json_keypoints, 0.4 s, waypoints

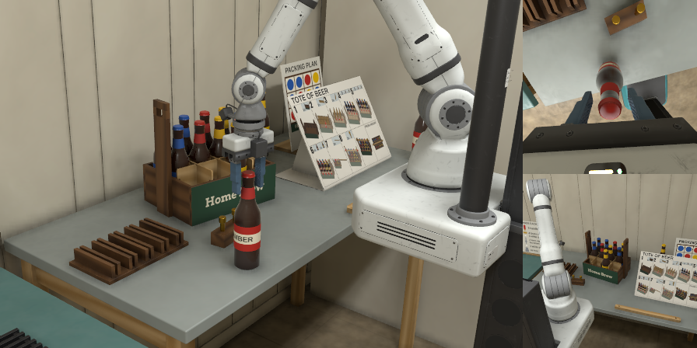R 392 258 200, 0 -1 -100, -14 -99 1, 56. Base. Camera -482 1273 733, 59 -72 -35, -77 -64 2
{"arm": {"points": [392.2, 258.2, 320.4, 397.6, 295.0, 200.2, 386.7, 220.2, 200.5]}, "base": [0.0, 0.0, 0.000]}

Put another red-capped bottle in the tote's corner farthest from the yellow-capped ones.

{"arm": {"points": [392.7, 257.4, 320.9, 394.9, 276.1, 200.9, 389.5, 239.1, 200.9]}, "base": [0.1, 0.0, 0.000]}
